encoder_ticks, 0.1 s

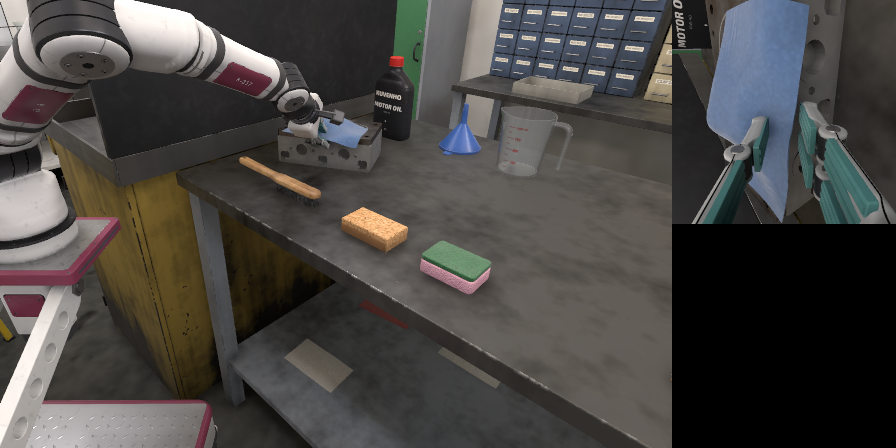R joints 126 56 70 103 -15 21 -142, 587 -568 948, 75 -24 -62, -59 19 -78, 26. Torso joints 316. Camera -402 -585 1281, 86 -2 -50, -2 -100 1
3477,2683,2841,3220,1875,2287,432,26,316

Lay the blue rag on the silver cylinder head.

3471,2673,2845,3212,1879,2296,440,13,316
